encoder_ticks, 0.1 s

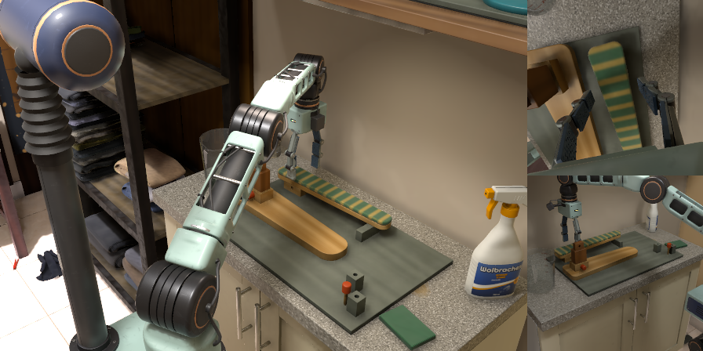R joints -26 57 7 37 -6 86 -63, 621 322 95, 0 1 -100, 100 6 0, 82. Torso joints 276. Base. Camera -314 -647 865, 54 66 -51, 77 -64 -1
1753,2700,2132,2472,1983,3023,1330,82,276,0,0,2048

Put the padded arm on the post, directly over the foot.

1753,2701,2132,2480,1983,3014,1330,78,276,0,0,2048
